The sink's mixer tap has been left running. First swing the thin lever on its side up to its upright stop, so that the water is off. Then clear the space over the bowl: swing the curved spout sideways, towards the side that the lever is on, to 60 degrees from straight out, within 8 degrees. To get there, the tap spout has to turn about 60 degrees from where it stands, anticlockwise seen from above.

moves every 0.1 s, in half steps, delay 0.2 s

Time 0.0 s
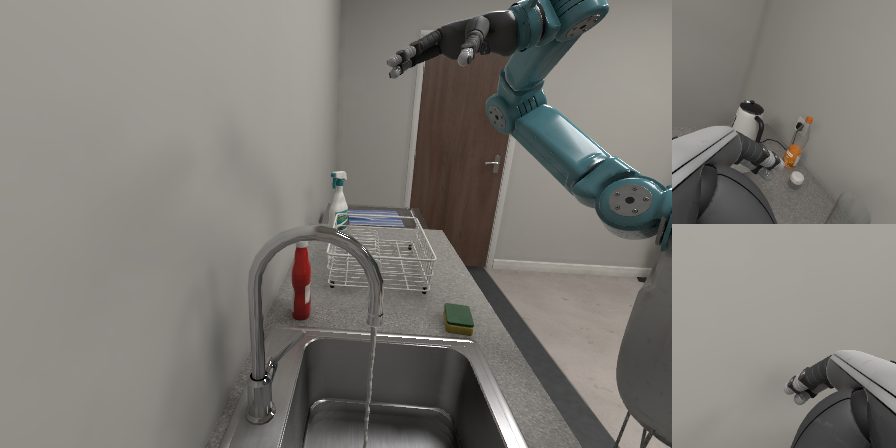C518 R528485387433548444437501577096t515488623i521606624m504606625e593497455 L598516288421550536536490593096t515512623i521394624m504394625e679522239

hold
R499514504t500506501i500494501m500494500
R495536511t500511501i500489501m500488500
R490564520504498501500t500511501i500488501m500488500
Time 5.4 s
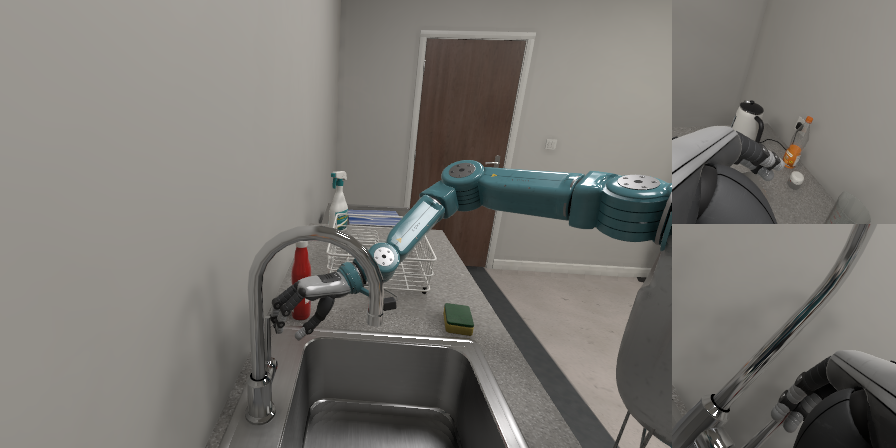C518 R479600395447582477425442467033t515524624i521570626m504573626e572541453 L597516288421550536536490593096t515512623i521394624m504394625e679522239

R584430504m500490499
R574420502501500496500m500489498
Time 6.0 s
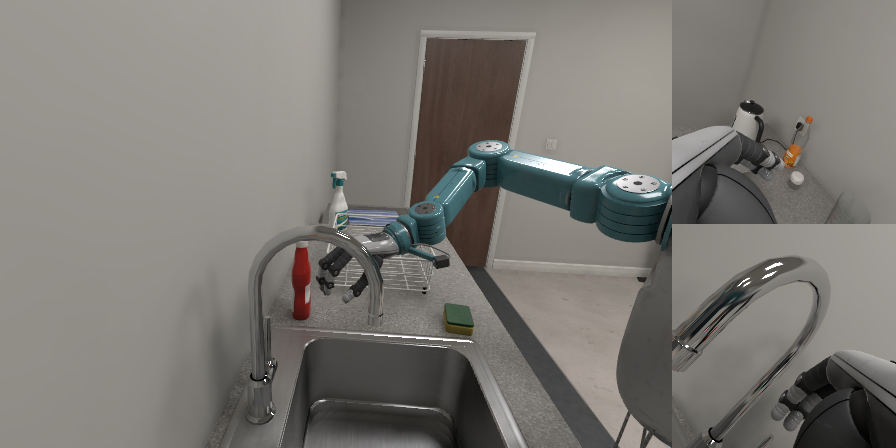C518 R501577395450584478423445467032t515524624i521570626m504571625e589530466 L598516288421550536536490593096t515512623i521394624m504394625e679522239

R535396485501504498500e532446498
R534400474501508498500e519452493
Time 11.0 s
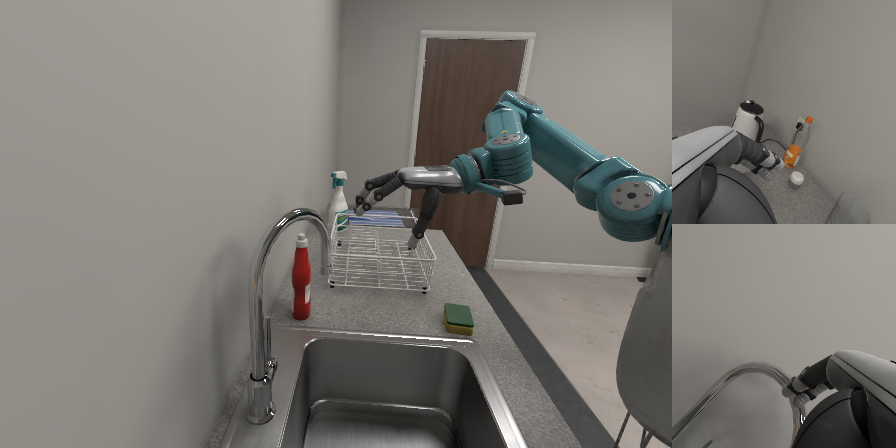C518 R523545392449586499414449499096t515490623i521603625m504605625e597502460 L598516288421550536536490593096t515512623i521394624m504394625e679522239

R511488497i500501500
hold
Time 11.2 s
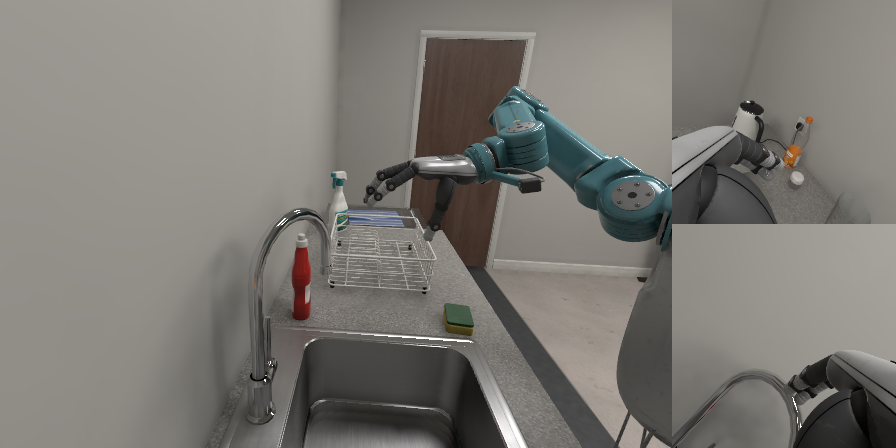C518 R525542391450586499414450498096t515488623i521606624m504606625e598501460 L598516288421550536536490593096t515512623i521394624m504394625e679522239

hold
hold
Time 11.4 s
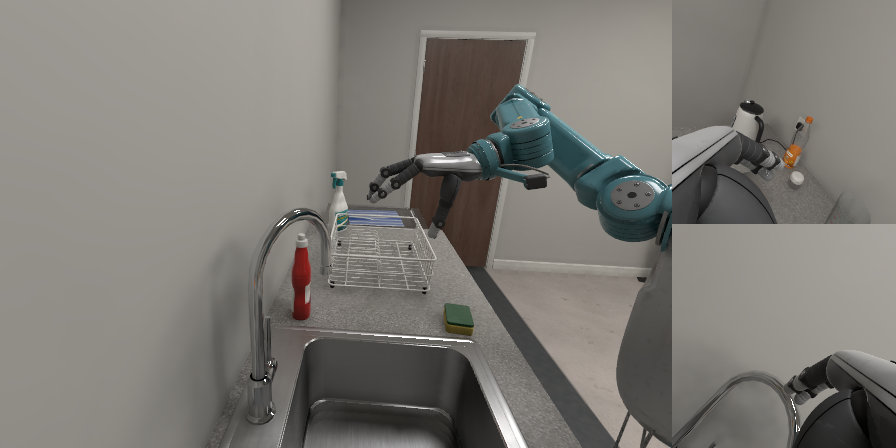C518 R526541391450587499413450498096t515488623i521606624m504606625e599500460 L598516288421550536536490593096t515512623i521394624m504394625e679522239

hold
hold
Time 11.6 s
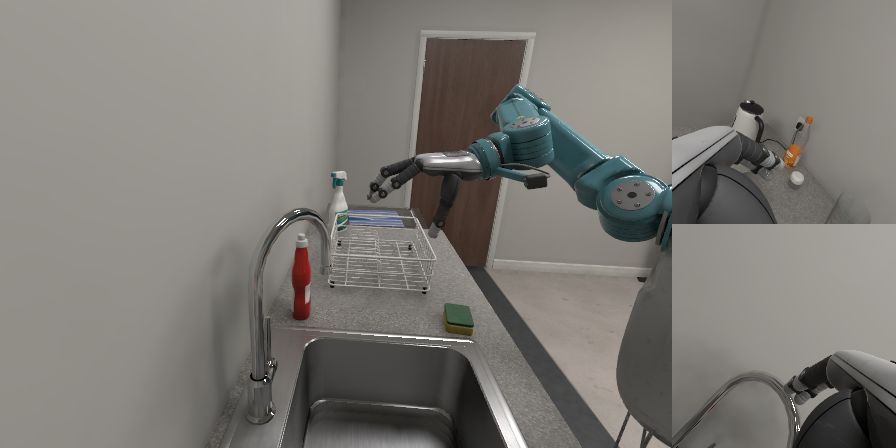C518 R526541391450587499413450498096t515488623i521606624m504606625e599500460 L598516288421550536536490593096t515512623i521394624m504394625e679522239

hold
hold
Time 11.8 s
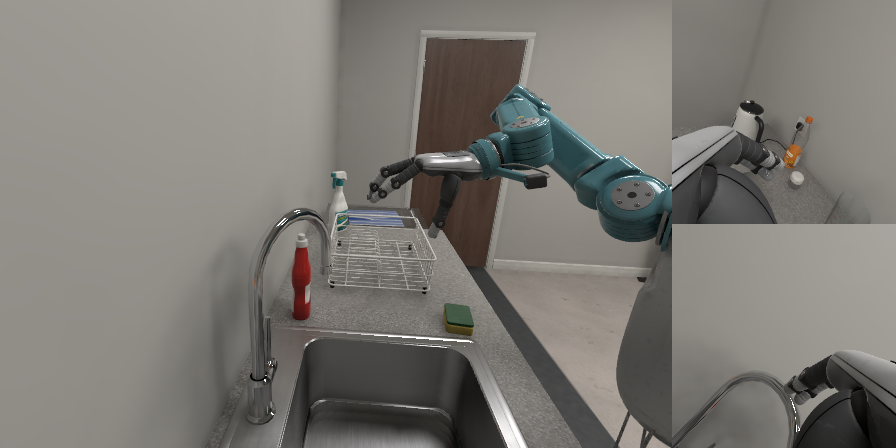C518 R526541391450587499413450498096t515488623i521606624m504606625e599500460 L598516288421550536536490593096t515512623i521394624m504394625e679522239

hold
hold
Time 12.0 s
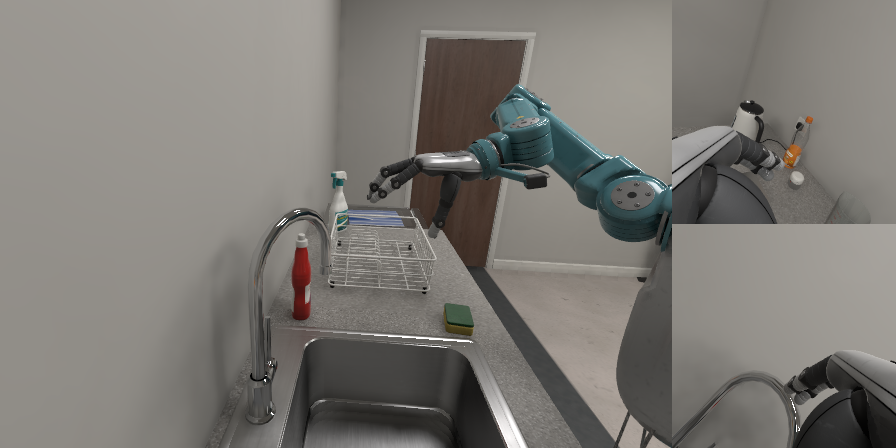C518 R526541391450587499413450498096t515488623i521606624m504606625e599500460 L598516288421550536536490593096t515512623i521394624m504394625e679522239

hold
hold
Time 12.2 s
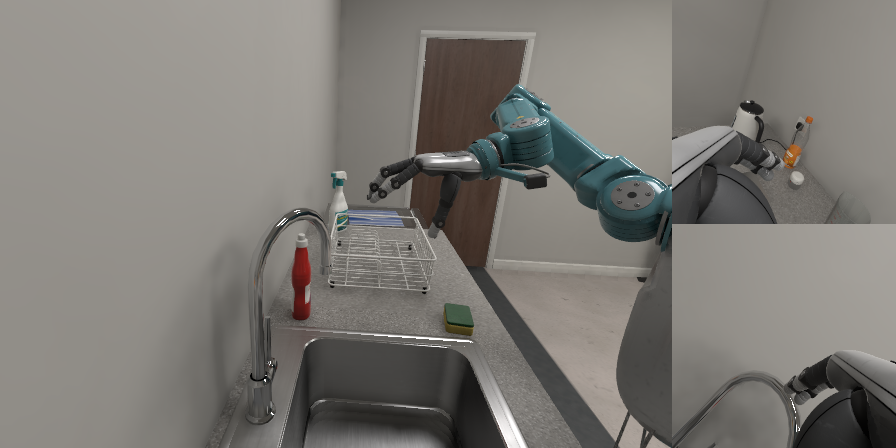C518 R526541391450587499413450498096t515488623i521606624m504606625e599500460 L598516288421550536536490593096t515512623i521394624m504394625e679522239

hold
hold
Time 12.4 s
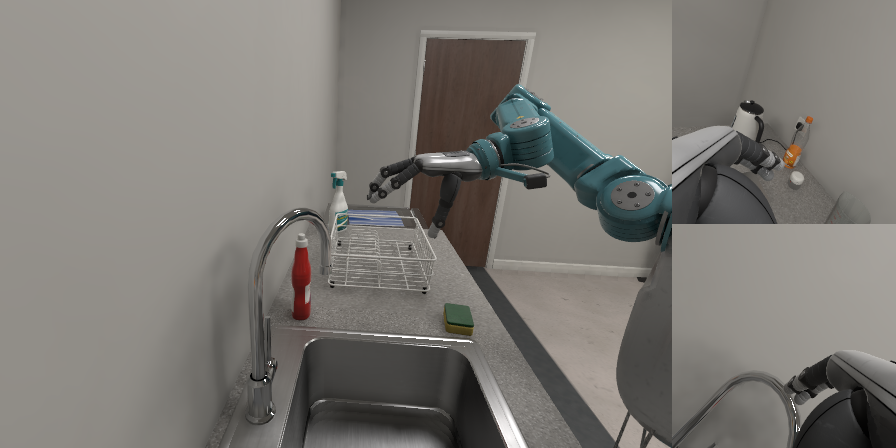C518 R526541391450587499413450498096t515488623i521606624m504606625e599500460 L598516288421550536536490593096t515512623i521394624m504394625e679522239

hold
hold
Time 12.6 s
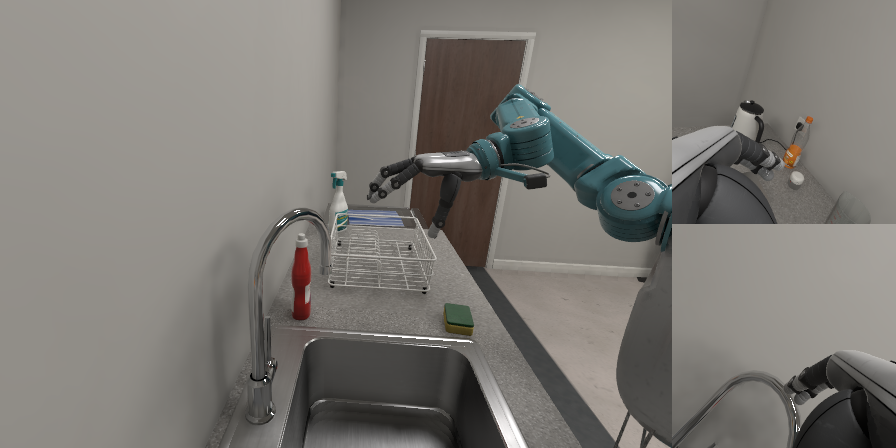C518 R526541391450587499413450498096t515488623i521606624m504606625e599500460 L598516288421550536536490593096t515512623i521394624m504394625e679522239

hold
hold
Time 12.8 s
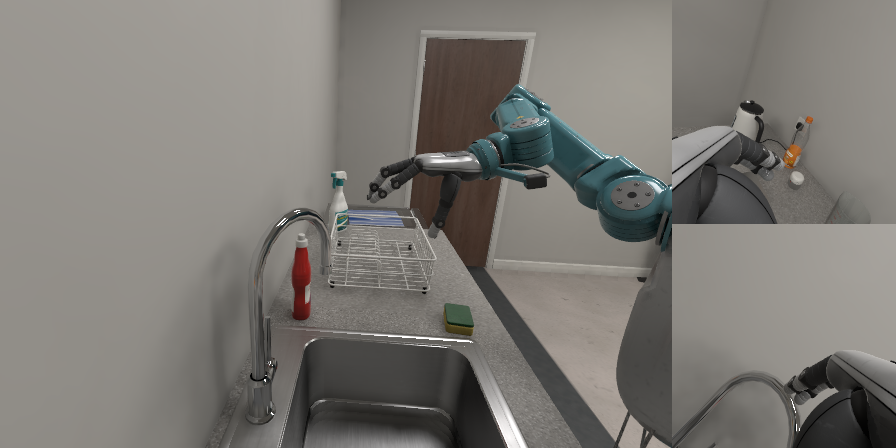C518 R526541391450587499413450498096t515488623i521606624m504606625e599500460 L598516288421550536536490593096t515512623i521394624m504394625e679522239

hold
hold
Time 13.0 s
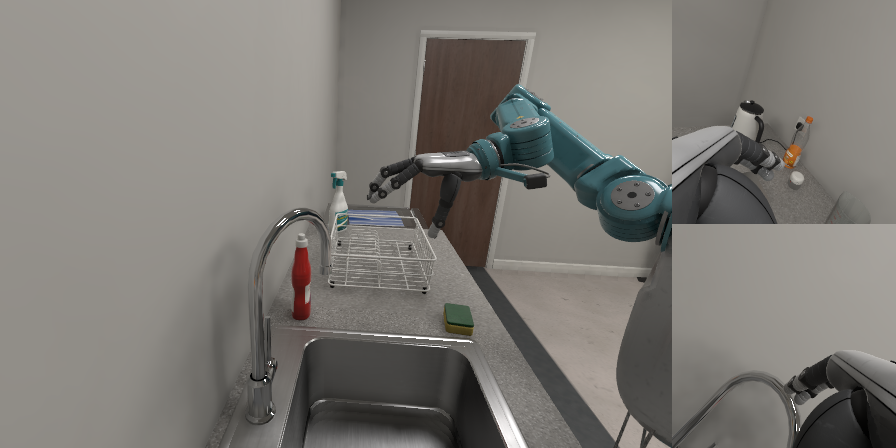C518 R526541391450587499413450498096t515488623i521606624m504606625e599500460 L598516288421550536536490593096t515512623i521394624m504394625e679522239

hold
hold
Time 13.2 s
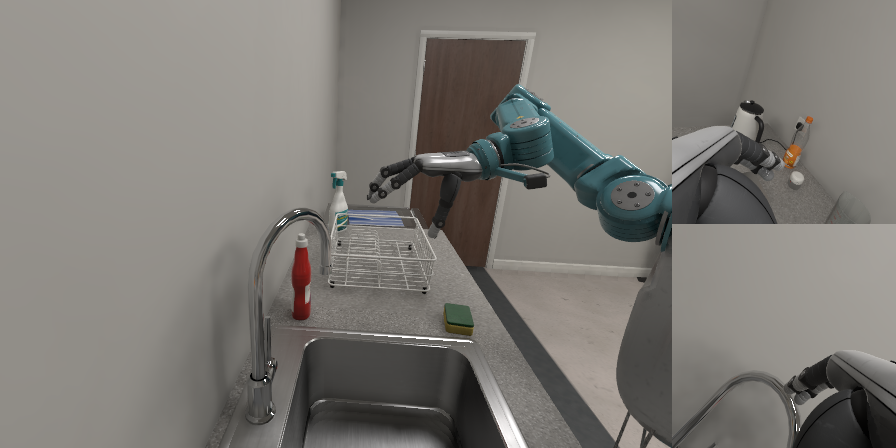C518 R526541391450587499413450498096t515488623i521606624m504606625e599500460 L598516288421550536536490593096t515512623i521394624m504394625e679522239

hold
hold
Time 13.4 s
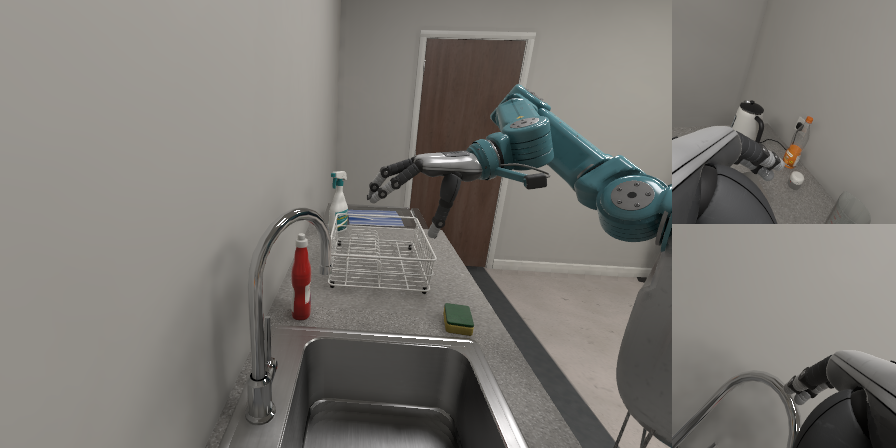C518 R526541391450587499413450498096t515488623i521606624m504606625e599500460 L598516288421550536536490593096t515512623i521394624m504394625e679522239

hold
hold
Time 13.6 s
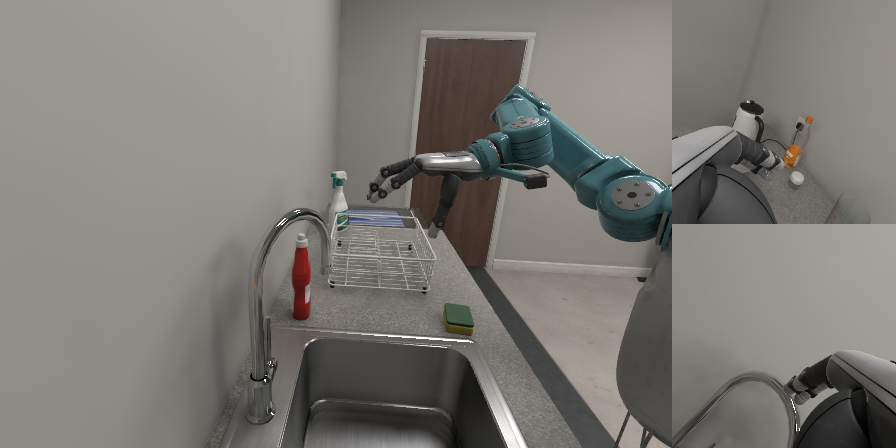C518 R526541391450587499413450498096t515488623i521606624m504606625e599500460 L598516288421550536536490593096t515512623i521394624m504394625e679522239

hold
hold
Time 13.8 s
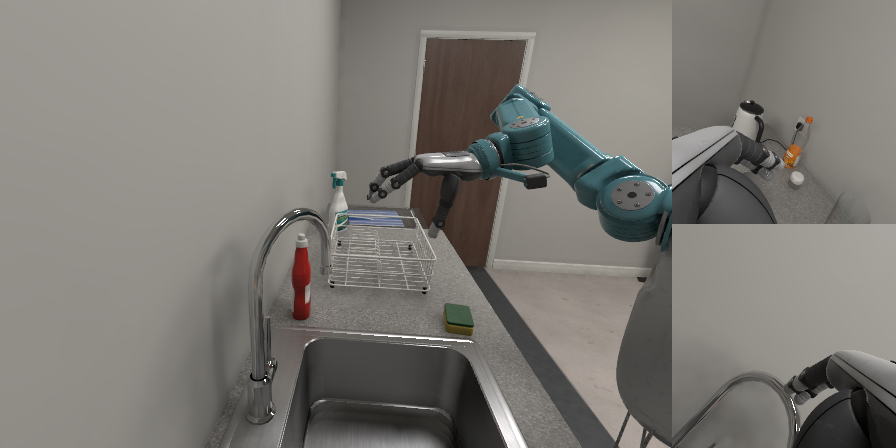C518 R526541391450587499413450498096t515488623i521606624m504606625e599500460 L598516288421550536536490593096t515512623i521394624m504394625e679522239

hold
hold
